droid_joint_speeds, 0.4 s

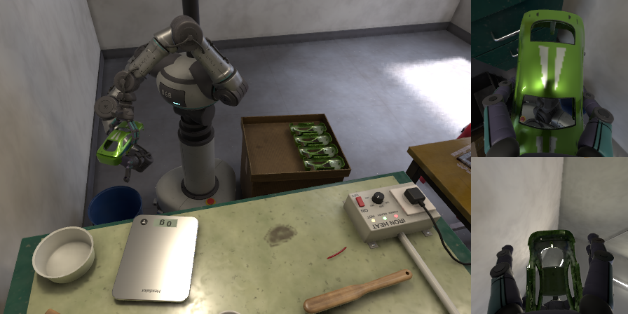R joints 64 11 70 80 108 -92 36, 411 12 781, 71 18 68, -25 97 0, 83, tips 0 -50 96, 8 49 97, -8 49 97. L joints 162 -23 33 101 -31 -37 167, 351 -4 822, 51 15 -85, 25 -97 -2, 65, tips 0 38 97, 8 -39 97, -8 -38 97. Torso joints 104. Camera 819 663 1491, -62 -35 -70, -52 85 3

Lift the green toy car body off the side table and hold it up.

[0.15, 0.03, 0.10, 0.10, 0.11, 0.13, -0.07, 0.00, 0.000, 0.000, 0.000, 0.000, 0.000, 0.000, 0.000, 0.000, 0.000, 0.00, 0.00, 0.00, 0.00, 0.00, 0.00, 0.00, 0.39, 0.000, 0.000, 0.000, 0.000, 0.000, 0.000, 0.000, 0.000, 0.000, 0.000]
